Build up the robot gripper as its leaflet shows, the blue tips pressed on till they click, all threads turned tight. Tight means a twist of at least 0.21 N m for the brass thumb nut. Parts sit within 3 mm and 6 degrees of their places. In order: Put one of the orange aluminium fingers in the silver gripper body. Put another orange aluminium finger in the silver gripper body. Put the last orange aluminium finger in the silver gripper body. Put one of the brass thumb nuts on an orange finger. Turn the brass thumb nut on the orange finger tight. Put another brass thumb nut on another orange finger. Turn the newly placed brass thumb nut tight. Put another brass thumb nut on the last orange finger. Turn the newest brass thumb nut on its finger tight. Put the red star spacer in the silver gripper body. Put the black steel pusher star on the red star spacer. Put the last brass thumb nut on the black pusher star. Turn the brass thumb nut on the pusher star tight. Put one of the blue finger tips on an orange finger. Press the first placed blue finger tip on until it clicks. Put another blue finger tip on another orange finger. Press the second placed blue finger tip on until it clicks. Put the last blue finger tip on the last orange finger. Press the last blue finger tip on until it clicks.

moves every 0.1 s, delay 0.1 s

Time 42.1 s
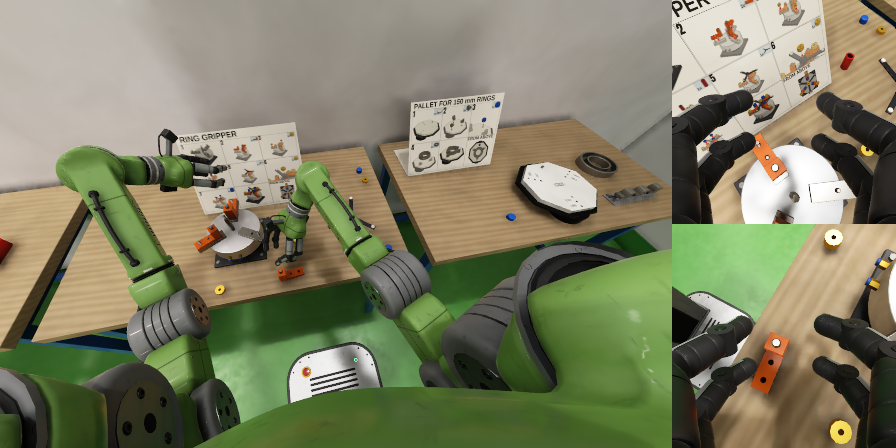C557 R458651322453579460435499576044t518470647i518530647m482531646r482470647e528601282 L414611366533565569590500457045t518531647i518469647m482469647r482531647e429609266

R504510494494516508500
R503509493495516509500
R503509493496515509500
R504510494496514508500
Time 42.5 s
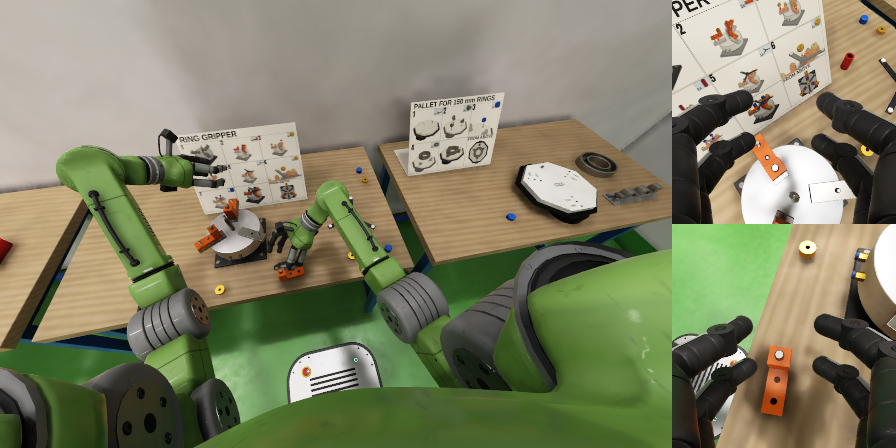C557 R458654321437570467453500588044t518470647i518530647m482531646r482470647e535607274 L414611366533565569590500457045t518531647i518469647m482469647r482531647e429609266

R503511494497512507500
R502515496498508505500
R501516498499504502500
R500510499
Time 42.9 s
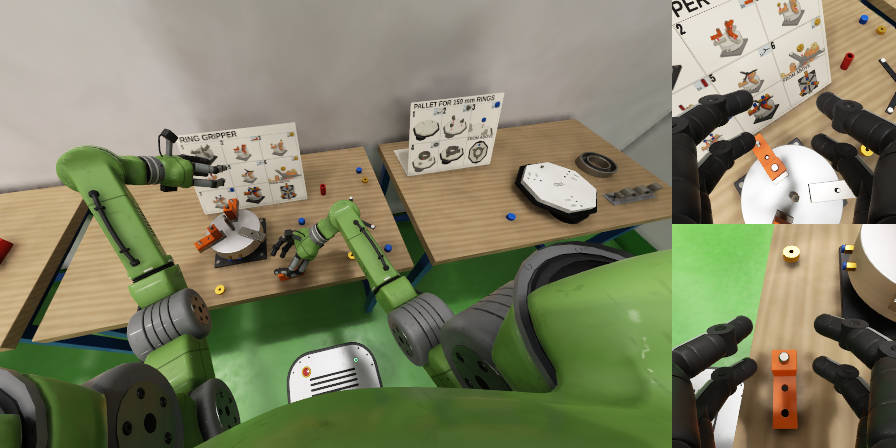C557 R459659319426562475469500595044t518470647i518530647m482531646r482470647e540612266 L414611366533565569590500457045t518531647i518469647m482469647r482531647e429609266

hold
R501500499
hold
hold
hold
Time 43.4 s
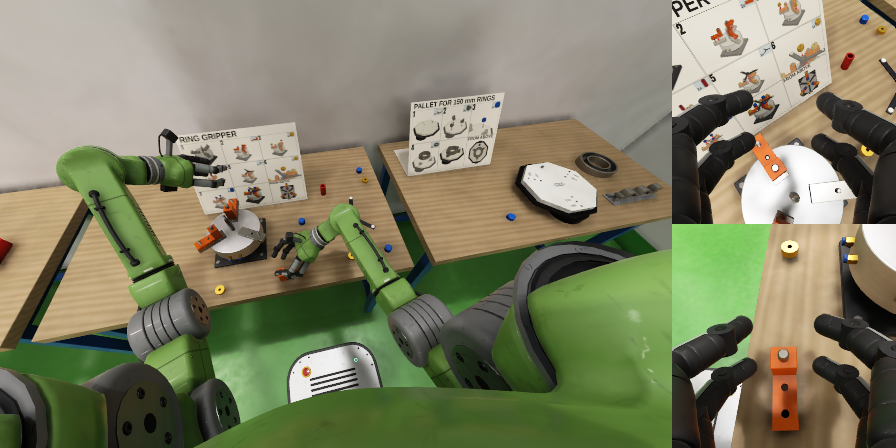C557 R459662319425562476470500595044t518470647i518530647m482531646r482470647e540613265 L414611366533565569590500457045t518531647i518469647m482469647r482531647e429609266

R502508499
R502517499500500501500
R502521499
R501520499
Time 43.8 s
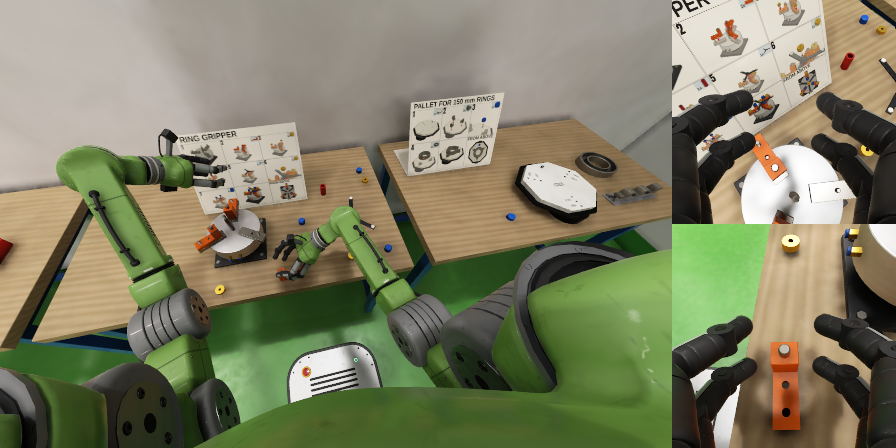C557 R459666319425562476470500595044t518470647i518530647m482531646r482470647e540614266 L414611366532565569590500457045t518531647i518469647m482469647r482531647e429609266

R501520499
R500519499t500504500i500497500m500497500r500503500
R501519498t500509500i500492500m500492500r500508500
R501516499i500489500m500488500r500511500
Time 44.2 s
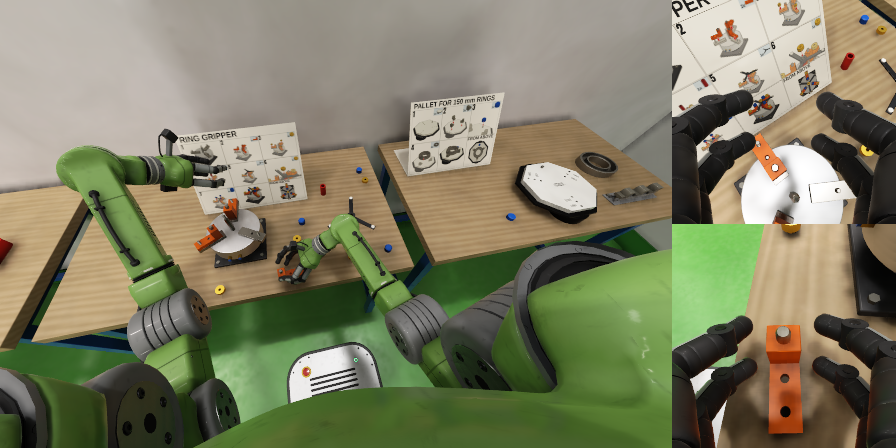C557 R459675319425561476470500595043t518471647i518530647m482530646r482470647e540617267 L414611366532565569590500457045t518531647i518469647m482469647r482531647e429609266

R501509499t500509497i500488497m500488497r500512497
Rt500502500i500499500m500499500r500501500
R501500499t500504499i500496499m500496499r500504499
Rt500514495i500481493m500481493r500519493
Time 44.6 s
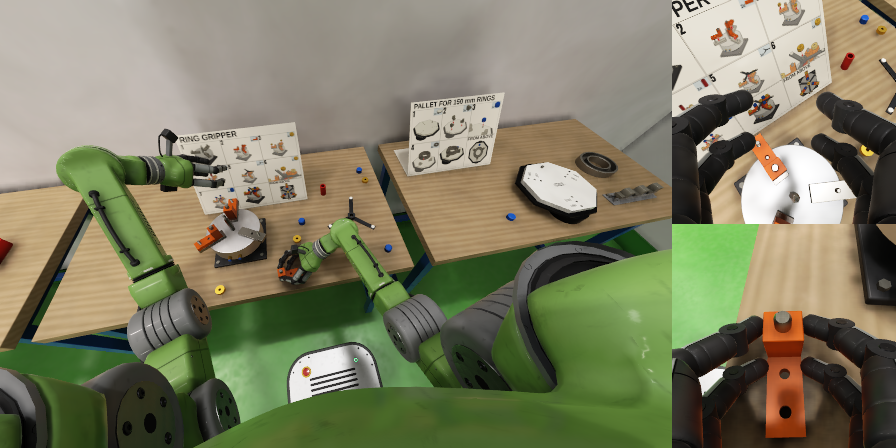C557 R459679319425561476470500595025t518479646i518520646m482520646r482480646e540619267 L414611366532565569590500457045t518531647i518469647m482469647r482531647e429609266

Rt500524489i500466484m500466484r500534484
Rt500527487i500462479m500463480r500537480
Rt500524489i500465482m500466482r500534483
Rt500523490i500468484m500468484r500532484
Rt500521491i500470486m500470486r500530486
R501498499t500520491i500471486m500471486r500528486
R501490499i500472487m500472487r500527487
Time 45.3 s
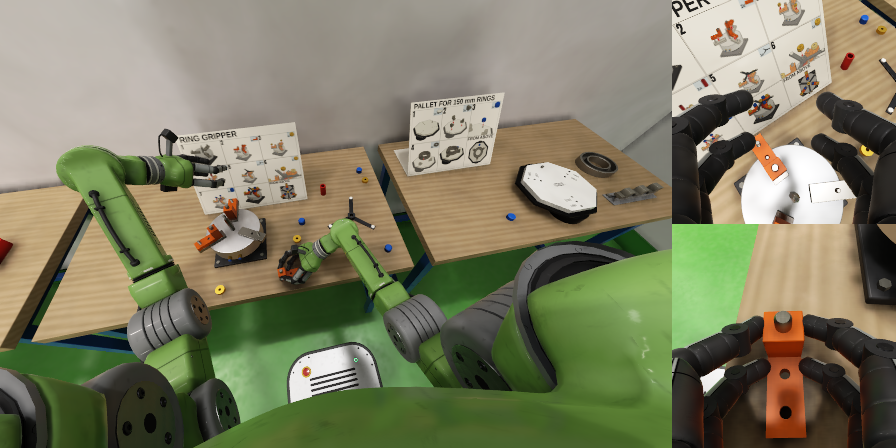C557 R459679319425561476470500595021t518481646i518519646m482519645r482481645e540619267 L414611366533565569590500457045t518531647i518469647m482469647r482531647e429609266

R500481499t500519492m500473488r500527488
R500478500
R501482499
R501488499i500473488r500526488
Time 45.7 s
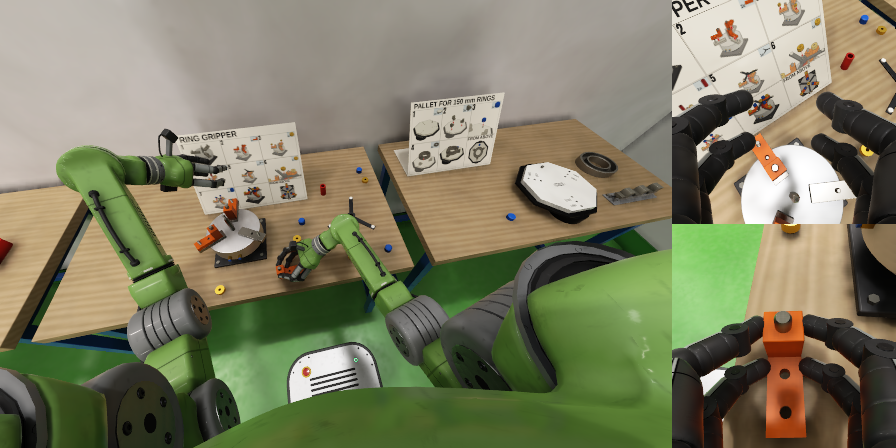C557 R459673319425561476470500595021t518481646i518519646m482519646r482481646e540617266 L414611366533565569590500457045t518531647i518469647m482469647r482531647e429609266

hold
Rt500518492
Rm500474488
R501497500 L501497499
